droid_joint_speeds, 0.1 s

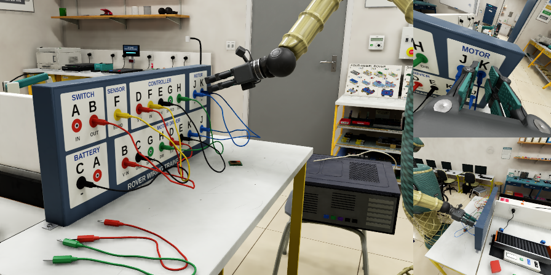R joints 144 39 21 133 10 57 131, 754 -247 1087, 95 1 -32, 1 -100 0, 24. Torso joints 634. Camera 224 888 1233, 42 -87 -25, -90 -44 1

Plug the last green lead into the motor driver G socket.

[0.22, -0.09, 0.11, 0.29, 0.27, 0.09, -0.06, 0.79, -0.001]
